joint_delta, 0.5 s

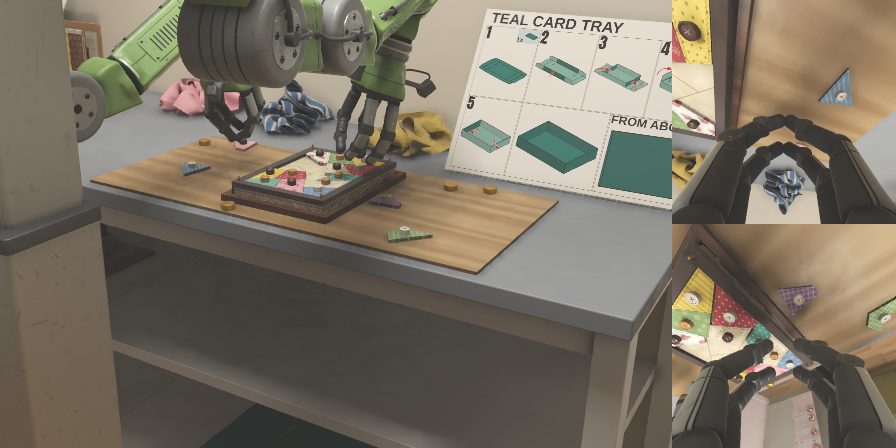R joints -8 4 67 29 132 151 -105, 497 -84 90, -28 19 -94, -59 -81 1, 21, tips 18 -19 146, 18 18 147, -18 18 147, -18 -18 146. L joints -9 -8 33 95 125 127 69, 523 170 81, 32 12 -94, -33 94 0, 0, tips 18 7 147, 18 -6 146, -18 -6 147, -18 6 147. Torso joints 734. Base. Camera -603 -763 476, 78 51 -37, 55 -84 0

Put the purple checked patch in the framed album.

R525548472428495455366499t500500500i500500500m500500500r500500500 L611438498555543475439521t500511500i500488500m500488499r500513499
